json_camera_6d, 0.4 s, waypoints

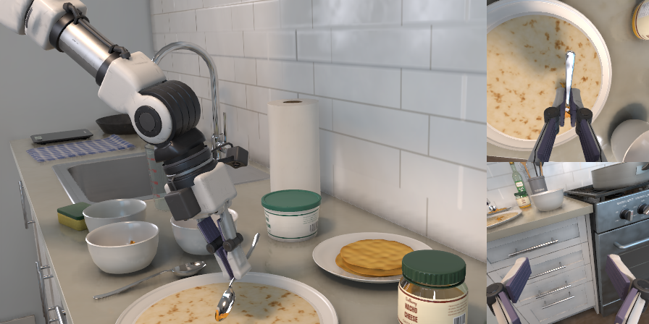R -338 337 348, 98 -1 20, 19 37 -91, 96. L -11 135 745, 39 90 18, 72 -18 -67, 5. Camera 1313, -5 -97 -23
{"right": {"position": [-0.338, 0.337, 0.348], "rotation": [0.065, -0.927, -0.369, 0.188, 0.374, -0.908], "gripper": 0.096}, "left": {"position": [-0.011, 0.135, 0.745], "rotation": [0.569, -0.388, 0.725, 0.724, -0.183, -0.665], "gripper": 0.005}}

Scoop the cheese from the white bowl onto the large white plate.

{"right": {"position": [-0.338, 0.336, 0.348], "rotation": [0.064, -0.928, -0.367, 0.188, 0.373, -0.909], "gripper": 0.096}, "left": {"position": [-0.008, 0.132, 0.720], "rotation": [0.594, -0.603, 0.533, 0.533, -0.201, -0.822], "gripper": 0.000}}
